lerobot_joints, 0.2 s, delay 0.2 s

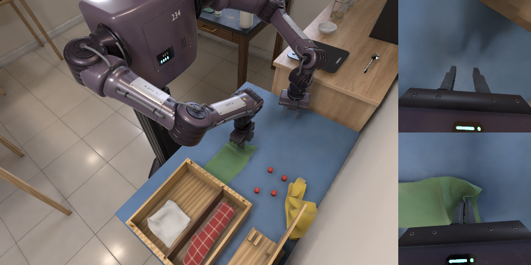R joints 69 -8 -115 74 -64 -14 -7, 344 92 13, 0 -2 -100, -1 100 -2, 2. L joints 39 56 -57 90 -78 -26 44, 436 316 64, 0 0 -100, 94 35 0, 35. Torso joints 818. Base. Camera 648 -397 901, -45 39 -80, 75 65 -10
{"right_j1.pos": 68.8, "right_j2.pos": -8.5, "right_j3.pos": -115.1, "right_j4.pos": 73.5, "right_j5.pos": -64.1, "right_j6.pos": -14.5, "right_j7.pos": -6.9, "right_grip.pos": 2, "left_j1.pos": 39.3, "left_j2.pos": 55.6, "left_j3.pos": -56.8, "left_j4.pos": 90.2, "left_j5.pos": -77.9, "left_j6.pos": -26.0, "left_j7.pos": 43.9, "left_grip.pos": 32, "t1.pos": 818.4, "forward.pos": 0.0, "left.pos": 0.0, "turn_left.pos": 0.0}

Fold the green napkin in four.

{"right_j1.pos": 69.5, "right_j2.pos": -7.9, "right_j3.pos": -114.5, "right_j4.pos": 75.0, "right_j5.pos": -65.6, "right_j6.pos": -14.4, "right_j7.pos": -5.7, "right_grip.pos": 4, "left_j1.pos": 39.2, "left_j2.pos": 55.7, "left_j3.pos": -56.8, "left_j4.pos": 90.4, "left_j5.pos": -77.9, "left_j6.pos": -26.0, "left_j7.pos": 44.0, "left_grip.pos": 32, "t1.pos": 818.1, "forward.pos": 0.0, "left.pos": 0.0, "turn_left.pos": 0.0}
